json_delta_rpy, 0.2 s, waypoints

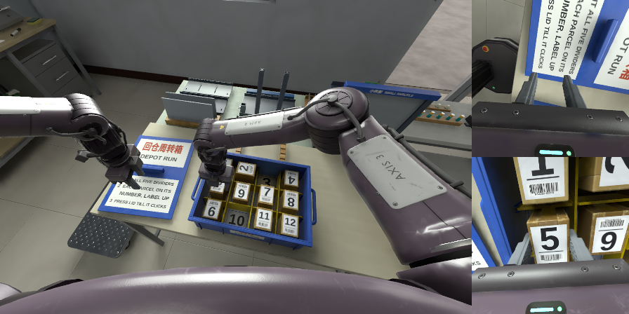R 459 66 869, 0 -1 -100, -20 -98 1, 53. L 433 325 962, 0 0 -100, 100 0 0, 40. Base. Head 0 54. Camera 130 3 1513, 58 0 -81, 0 -100 0

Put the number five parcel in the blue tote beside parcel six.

{"right": {"position": {"x": -0.5, "y": -0.1, "z": -7.8}, "rotation": {"roll": 0.1, "pitch": 0.3, "yaw": 0.0}, "grip": 0.59}, "left": {"position": {"x": -0.2, "y": -0.6, "z": 0.3}, "rotation": {"roll": 0.1, "pitch": 0.0, "yaw": 0.0}}}
